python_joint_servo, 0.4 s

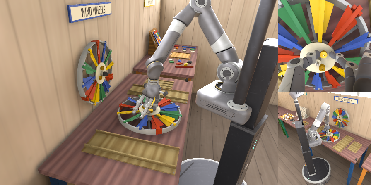R joints -3 32 42 128 -48 38 -27, 373 274 882, 0 2 -100, -2 100 2, 28, tips 0 -27 176, 30 123 159, 0 24 178, -30 124 157. Torso joints 769. Base. Camera -291 1060 1520, 63 -63 -46, -70 -71 2
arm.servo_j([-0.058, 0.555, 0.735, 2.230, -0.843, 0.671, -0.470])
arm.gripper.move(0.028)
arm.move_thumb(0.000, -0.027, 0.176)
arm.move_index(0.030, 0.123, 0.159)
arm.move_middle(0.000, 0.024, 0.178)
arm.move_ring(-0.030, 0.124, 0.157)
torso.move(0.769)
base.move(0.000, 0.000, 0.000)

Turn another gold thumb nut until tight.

arm.servo_j([-0.035, 0.565, 0.745, 2.228, -0.855, 0.667, -0.545])
arm.gripper.move(0.025)
arm.move_thumb(0.000, -0.029, 0.175)
arm.move_index(0.030, 0.125, 0.156)
arm.move_middle(0.000, 0.019, 0.178)
